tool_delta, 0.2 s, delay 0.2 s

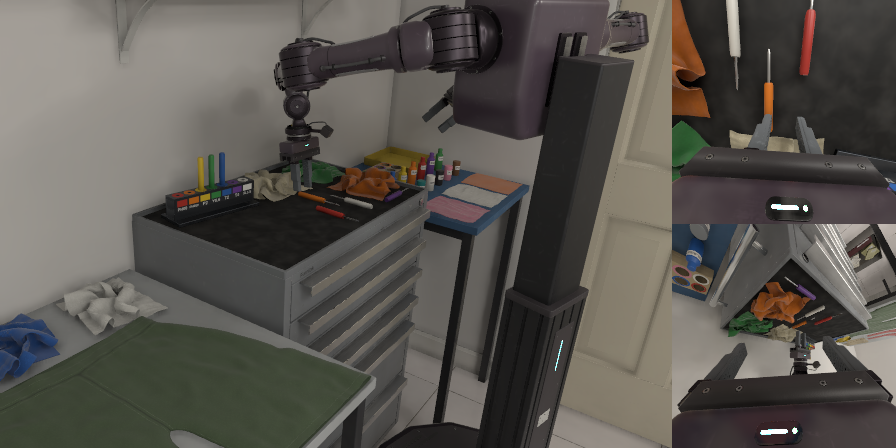R 303 387 1693, -72 67 -18, 24 0 -97, 110. L -53 539 1531, 12 99 -9, -58 -1 -81, 34. Base. Camera 1545, 3 39 92, 100 -7 0

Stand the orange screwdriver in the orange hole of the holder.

R500499499 L498471526501510496500 B500500500
